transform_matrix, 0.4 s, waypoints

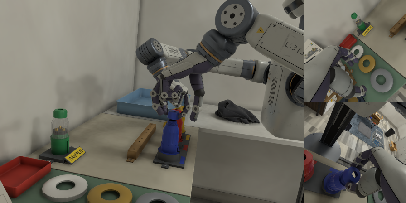R 448 95 954, 1 0 -100, -99 15 -1, 35, tips 16 21 124, 24 71 126, 6 71 125, -10 43 56, -22 41 51. L 415 386 1033, 0 0 -100, -97 26 0, 59, tips 15 -10 124, 24 -84 126, 6 -84 126, -10 -40 66, -21 -39 60. Camera 374 938 1171, 17 -96 -21, -98 -20 9
right matrix: -0.154 -0.988 0.008 0.448 -0.988 0.154 0.002 0.095 -0.003 -0.007 -1.000 0.954; gripper: 0.035; thumb: 0.016 0.021 0.124; index: 0.024 0.071 0.126; middle: 0.006 0.071 0.125; ring: -0.010 0.043 0.056; little: -0.022 0.041 0.051
left matrix: -0.261 -0.965 -0.002 0.415 -0.965 0.261 0.000 0.386 0.001 0.002 -1.000 1.033; gripper: 0.059; thumb: 0.015 -0.010 0.124; index: 0.024 -0.084 0.126; middle: 0.006 -0.084 0.126; ring: -0.010 -0.040 0.066; little: -0.021 -0.039 0.060

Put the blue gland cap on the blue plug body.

right matrix: -0.149 -0.989 0.002 0.448 -0.989 0.149 0.010 0.095 -0.010 0.000 -1.000 0.952; gripper: 0.021; thumb: 0.017 0.040 0.120; index: 0.023 0.061 0.123; middle: 0.006 0.062 0.122; ring: -0.010 0.042 0.056
left matrix: -0.261 -0.965 -0.002 0.416 -0.965 0.261 0.000 0.386 0.001 0.002 -1.000 1.033
